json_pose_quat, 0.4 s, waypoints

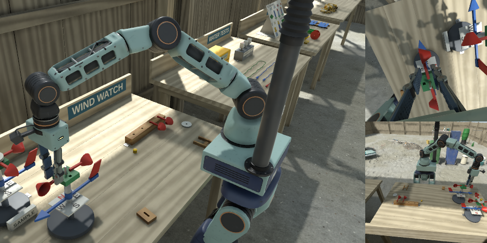R 412 492 237, 3 -2 -100, 100 -1 3, 28. Base. Camera -249 1006 919, 39 -76 -52, -86 -50 9
{"arm": {"position": [0.412, 0.492, 0.237], "rotation": [0.018, 0.712, 0.702, 0.003], "gripper": 0.028}, "base": [0.000, 0.000, 0.000]}

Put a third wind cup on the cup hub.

{"arm": {"position": [0.416, 0.466, 0.278], "rotation": [0.016, 0.753, 0.658, 0.006]}}
